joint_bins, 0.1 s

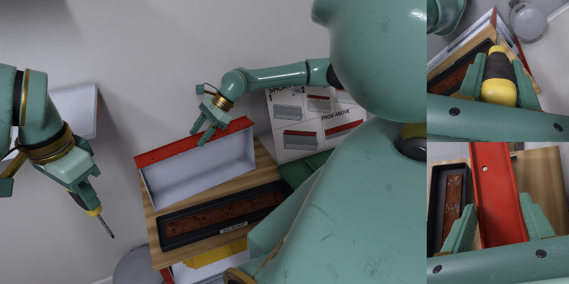R joints 81 39 -87 87 -88 55 -55, 546 -80 1063, 17 68 -72, 97 -24 1, 52. L joints 107 58 -83 115 -122 129 122, 396 265 1212, 0 0 -100, 95 32 0, 29. Torso joints 422. Base. Camera 25 242 1568, 61 -45 -66, -64 -77 -7

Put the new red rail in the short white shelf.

127 126 129 122 130 129 123 97 128 128 128 128 128 128 128 0 128 128 128 128
